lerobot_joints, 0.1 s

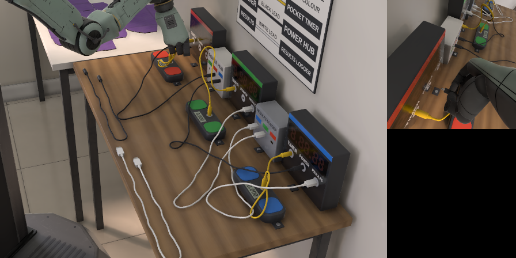R joints -80 34 75 -22 -105 128, 269 623 847, -4 47 -88, 65 -65 -38, 0, tips 23 44 129, 25 66 131, 8 54 76, -13 51 68. Torso joints 620. Base. Camera 1005 -902 1702, -34 75 -57, 90 43 4
{"j1.pos": -80.0, "j2.pos": 33.7, "j3.pos": 74.9, "j4.pos": -21.6, "j5.pos": -104.7, "j6.pos": 127.6, "grip.pos": 0, "thumb_x.pos": 22.6, "thumb_y.pos": 43.6, "thumb_z.pos": 128.5, "index_x.pos": 24.7, "index_y.pos": 65.8, "index_z.pos": 131.1, "middle_x.pos": 8.5, "middle_y.pos": 53.7, "middle_z.pos": 75.8, "ring_x.pos": -13.4, "ring_y.pos": 51.2, "ring_z.pos": 67.7, "t1.pos": 620.0, "forward.pos": 0.0, "left.pos": 0.0, "turn_left.pos": 0.0}

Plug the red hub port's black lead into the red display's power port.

{"j1.pos": -79.9, "j2.pos": 33.3, "j3.pos": 73.8, "j4.pos": -21.4, "j5.pos": -102.9, "j6.pos": 127.9, "grip.pos": 0, "thumb_x.pos": 26.3, "thumb_y.pos": 71.7, "thumb_z.pos": 110.4, "index_x.pos": 30.7, "index_y.pos": 39.0, "index_z.pos": 111.1, "middle_x.pos": 8.5, "middle_y.pos": 53.6, "middle_z.pos": 75.7, "ring_x.pos": -13.4, "ring_y.pos": 51.2, "ring_z.pos": 67.6, "t1.pos": 619.9, "forward.pos": 0.0, "left.pos": 0.0, "turn_left.pos": 0.0}
